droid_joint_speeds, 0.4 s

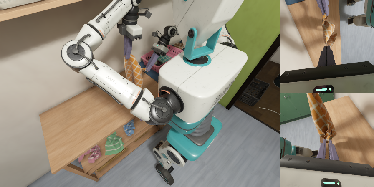R joints 106 53 -100 123 -63 44 -2, 384 -22 255, 5 71 -70, 90 -33 -27, 10. L joints 125 24 -80 97 115 -115 -17, 385 114 417, 17 16 -97, -98 9 -16, 2. Torso joints 370. Base. Camera -118 419 773, 54 -38 -75, -66 -75 -9

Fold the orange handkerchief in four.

[-0.28, 0.30, 0.14, 0.07, 0.14, -0.12, -0.71, 0.78, 0.00, 0.00, 0.00, 0.00, 0.00, 0.00, 0.00, 1.00, 0.000, 0.000, 0.000, 0.000]
